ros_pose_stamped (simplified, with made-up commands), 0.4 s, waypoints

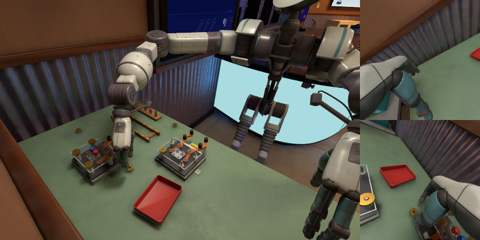R 848 -347 66, -1 1 -100, 86 52 0, 22, tips 21 28 153, 22 87 155, 8 54 93. L 811 219 241, 1 0 -100, -100 0 -1, 119, tips 21 14 152, 30 -130 154, 6 -130 154. Base. Camera 1167 80 600, -70 -43 -56, -55 84 4
right_pose: {position: {x: 0.8484, y: -0.3474, z: 0.0662}, orientation: {x: -0.491, y: -0.871, z: -0.003, w: 0.010}}
right_gripper: {position: 0.0221}
right_thumb: {thumb_x: 0.0210, thumb_y: 0.0284, thumb_z: 0.1532}
right_index: {index_x: 0.0222, index_y: 0.0875, index_z: 0.1548}
right_middle: {middle_x: 0.0085, middle_y: 0.0544, middle_z: 0.0928}
left_pose: {position: {x: 0.8110, y: 0.2191, z: 0.2408}, orientation: {x: -0.706, y: 0.708, z: -0.003, w: 0.001}}
left_gripper: {position: 0.1190}
left_thumb: {thumb_x: 0.0214, thumb_y: 0.0135, thumb_z: 0.1519}
left_index: {index_x: 0.0299, index_y: -0.1296, index_z: 0.1536}
left_middle: {middle_x: 0.0058, middle_y: -0.1301, middle_z: 0.1545}
base: {forward: 0.0000, left: 0.0000, turn_left: 0.000}

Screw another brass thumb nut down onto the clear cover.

right_pose: {position: {x: 0.8496, y: -0.3498, z: 0.0211}, orientation: {x: -0.500, y: -0.866, z: 0.000, w: 0.006}}
right_gripper: {position: 0.0224}
right_thumb: {thumb_x: 0.0211, thumb_y: 0.0281, thumb_z: 0.1533}
right_index: {index_x: 0.0221, index_y: 0.0877, index_z: 0.1548}
right_middle: {middle_x: 0.0089, middle_y: 0.0545, middle_z: 0.0921}
left_pose: {position: {x: 0.8108, y: 0.2192, z: 0.2409}, orientation: {x: -0.706, y: 0.708, z: -0.004, w: 0.000}}
base: {forward: 0.0000, left: 0.0001, turn_left: 0.000}
